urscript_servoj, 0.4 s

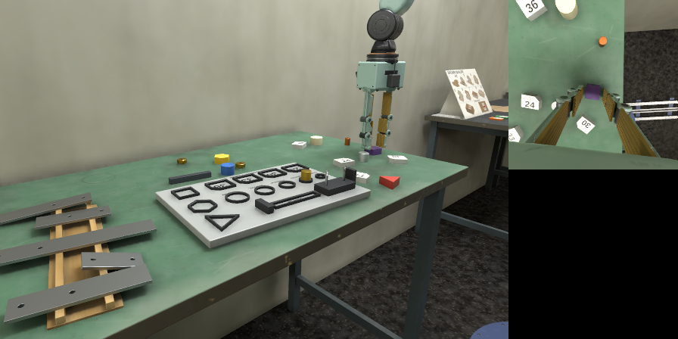R joints 73 33 127 0 21 27, 208 -567 893, 0 1 -100, -99 16 0, 52. Torso joints 107. Base. Camera 1178 78 1153, -58 -76 -31, -80 61 0
servoj([1.2677, 0.5729, 2.2119, 0.0025, 0.3628, 0.4652])
rq_move(180)
set_torso([0.107])
set_base([0.000, 0.000, 0.0000])

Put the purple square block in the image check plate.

servoj([1.2667, 0.5876, 2.2180, 0.0035, 0.3385, 0.4652])
